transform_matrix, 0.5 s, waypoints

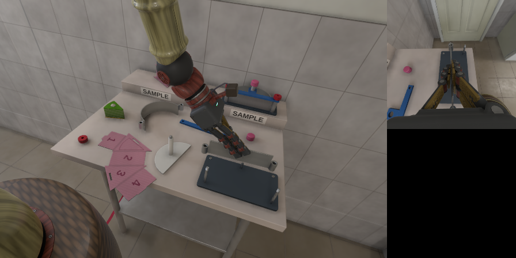R 521 -200 127, 24 -65 -72, -94 -34 -1, 2. Camera 111 -290 515, 66 39 -64, 57 -82 8
matrix: 0.234 -0.941 0.242 0.521 -0.682 -0.337 -0.650 -0.200 0.693 -0.013 -0.721 0.127; gripper: 0.002

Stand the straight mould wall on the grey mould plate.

matrix: 0.210 -0.955 0.210 0.482 -0.689 -0.297 -0.661 -0.235 0.694 -0.006 -0.720 0.135; gripper: 0.000
